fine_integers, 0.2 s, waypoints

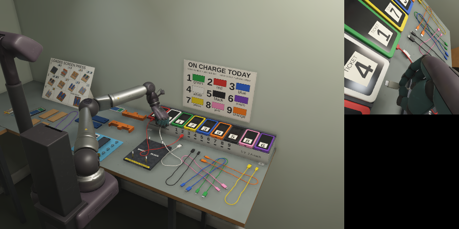R 618 -31 889, -11 11 -99, -13 -99 -10, 0, tips 14 40 107, 19 52 109, 7 45 62, -10 43 56, -22 42 51. Base. Camera -622 -797 1802, 76 42 -49, 49 -87 0
61754,-3081,88910,-30235,1928,1721,0,1412,4046,10723,1888,5208,10909,679,4518,6220,-983,4292,5620,-2223,4216,5095,0,0,0

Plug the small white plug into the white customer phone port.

61544,-3096,89065,-30241,1942,1740,0,2119,6320,8993,2489,3010,8999,675,4521,6213,-994,4284,5642,-2197,4220,5093,0,0,0
